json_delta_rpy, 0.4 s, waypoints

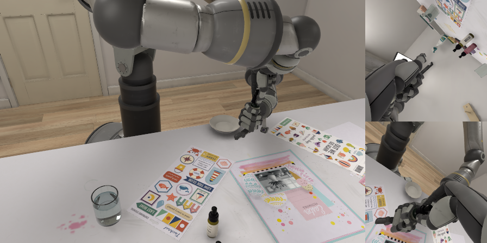R 513 -148 982, -2 0 -100, -58 81 1, 8, tips 14 26 104, 13 54 105, 6 38 53, -8 35 47, -18 35 43. L 547 -196 921, 64 -76 12, 77 63 -10, 0, tips 45 -84 65, 20 -39 47, 4 -28 51, -10 -27 50, -24 -36 60. Camera 635 -760 1293, -40 74 -54, 88 48 0

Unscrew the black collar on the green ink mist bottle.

{"right": {"position": {"x": -0.3, "y": 0.2, "z": 1.2}, "rotation": {"roll": 0.5, "pitch": -0.3, "yaw": 51.7}, "grip": 0.00, "thumb": {"thumb_x": -1.7, "thumb_y": 10.6, "thumb_z": -3.4}, "index": {"index_x": 1.5, "index_y": -11.3, "index_z": -3.4}, "middle": {"middle_x": 0.0, "middle_y": 0.0, "middle_z": -0.1}, "ring": {"ring_x": -0.1, "ring_y": -0.7, "ring_z": 0.8}, "little": {"little_x": 0.3, "little_y": 0.0, "little_z": -0.1}}, "left": {"position": {"x": -0.3, "y": 0.1, "z": 0.5}, "rotation": {"roll": 0.0, "pitch": -0.2, "yaw": 0.1}, "thumb": {"thumb_x": 0.7, "thumb_y": 0.8, "thumb_z": -0.2}, "index": {"index_x": -0.1, "index_y": -1.3, "index_z": -0.6}, "middle": {"middle_x": 0.1, "middle_y": -4.3, "middle_z": -3.9}, "ring": {"ring_x": 0.0, "ring_y": -1.7, "ring_z": -2.6}, "little": {"little_x": -0.5, "little_y": -0.7, "little_z": -0.6}}}
